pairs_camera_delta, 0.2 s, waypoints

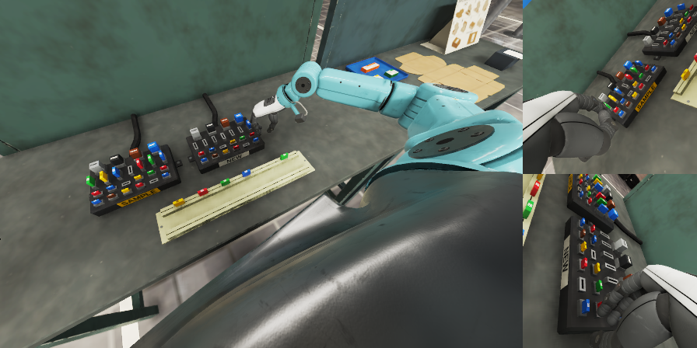R 11 -162 626, 0 43 90, -99 -15 7, 18, tips 15 30 125, 24 63 125, 7 63 126. L -428 162 241, 0 54 84, 21 82 -53, 0, tips 33 -78 95, 29 -110 121, 6 -40 64. Base. Camera 528, 0 -54 -84

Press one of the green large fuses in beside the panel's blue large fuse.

R: position x=+14 y=+13 z=-5 rotation rx=-1.5 ry=+4.4 rz=+7.9 grip=+1 thumb thumb_x=+0 thumb_y=+0 thumb_z=-1 index index_x=+1 index_y=+1 index_z=+0 middle middle_x=+0 middle_y=+0 middle_z=+0 | L: position x=+0 y=+0 z=+0 rotation rx=-0.1 ry=+0.3 rz=+0.5 thumb thumb_x=+0 thumb_y=+0 thumb_z=+0 index index_x=+0 index_y=+1 index_z=+0 middle middle_x=+0 middle_y=+0 middle_z=+0 | base forward=+0 left=+0 turn_left=+0.0
